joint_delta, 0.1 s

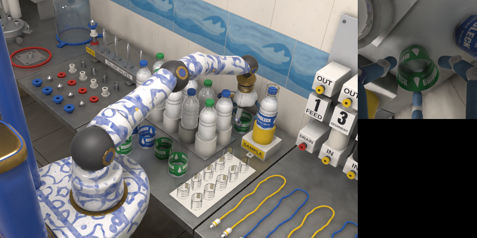R joints -14 77 -41 39 44 65 -29, 739 15 58, 14 1 -99, 95 28 14, 74, tips 0 -44 146, 39 22 146, -39 23 146. Torso joints 581. Base. Camera -335 -677 1027, 56 55 -62, 72 -70 4

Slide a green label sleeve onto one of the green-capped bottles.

R499503502504501493498492t500504500i496498500m504498500 B500500500
